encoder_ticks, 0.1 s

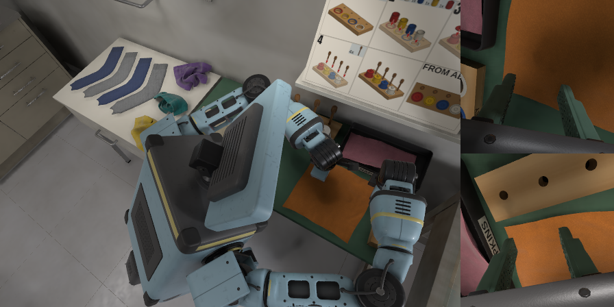R joints 138 35 -98 84 98 -82 107, 620 -189 888, 13 7 -99, -84 -53 -15, 50. L joints 138 3 -95 88 89 -94 26, 520 -35 886, 24 15 -96, -81 -51 -28, 50. Torso joints 289. Base. Camera 148 -361 1813, 9 51 -85, 90 -41 -15
3613,2441,931,3003,3161,1112,3262,50,3615,2078,971,3045,3055,982,2345,50,289,0,0,2048

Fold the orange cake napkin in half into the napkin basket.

3619,2455,926,3061,3172,1082,3302,50,3600,2104,994,3096,3096,988,2374,50,287,0,0,2048
